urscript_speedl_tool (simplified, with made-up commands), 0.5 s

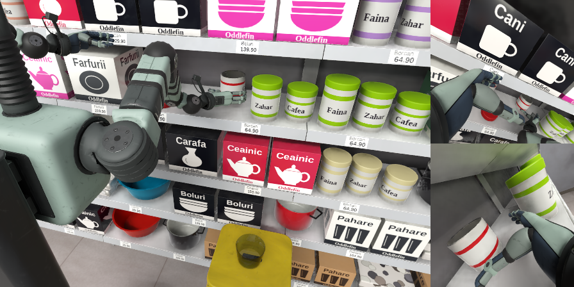R 50 431 1046, 22 14 96, 97 0 -23, 81, tips 13 -32 89, 18 110 90, 3 111 91, -11 111 87. L -337 206 905, 97 18 14, 13 3 -99, 81, tips 13 10 103, 18 -89 104, 3 -89 105, -11 -90 102. Camera 1522, 0 55 84, 100 0 0

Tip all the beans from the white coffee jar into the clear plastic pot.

right: speedl(in_tool([0.001, 0.003, 0.005, 0.00, 0.02, 0.00]), a=5)
right: rq_move(0)
right: set_thumb([0.000, 0.000, 0.000])
right: set_index([0.000, 0.000, 0.000])
right: set_middle([0.000, 0.000, 0.000])
right: set_ring([0.000, 0.000, 0.000])
left: speedl(in_tool([0.000, 0.000, 0.000, 0.00, 0.00, 0.00]), a=5)
left: rq_move(0)
left: set_thumb([0.000, 0.000, 0.000])
left: set_index([0.000, 0.000, 0.000])
left: set_middle([0.000, 0.000, 0.000])
left: set_ring([0.000, 0.000, 0.000])
